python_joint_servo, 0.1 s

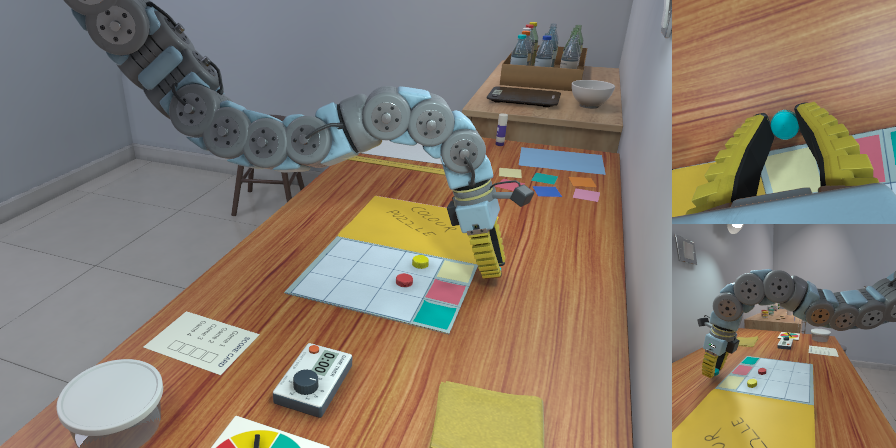R joints -30 13 16 18 20 -32 18, 782 119 31, 35 0 -94, 0 -100 0, 25. Torso joints 218. Camera 857 -768 549, -34 82 -45, 92 38 -1
arm.servo_j([-0.526, 0.228, 0.281, 0.314, 0.345, -0.550, 0.319])
arm.gripper.move(0.025)
torso.move(0.218)

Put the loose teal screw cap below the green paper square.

arm.servo_j([-0.422, 0.192, 0.287, 0.368, 0.419, -0.579, 0.323])
arm.gripper.move(0.020)
